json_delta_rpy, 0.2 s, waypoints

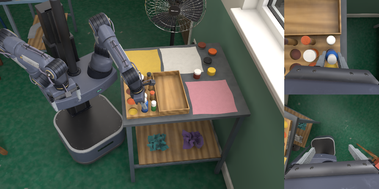R 396 -205 216, 0 0 -100, 0 -100 0, 110. L 534 153 72, 18 24 -95, 79 -61 0, 35. Base. Camera 1276 -413 1238, -52 39 -76, 60 80 -1

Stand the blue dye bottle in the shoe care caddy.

{"right": {"position": {"x": -0.1, "y": 0.4, "z": 0.1}, "rotation": {"roll": 0.0, "pitch": -0.1, "yaw": 0.0}}, "left": {"position": {"x": -0.4, "y": -1.2, "z": -5.8}, "grip": 0.28}, "base": {"forward": -0.1, "left": 0.0, "turn_left": 0.0}}
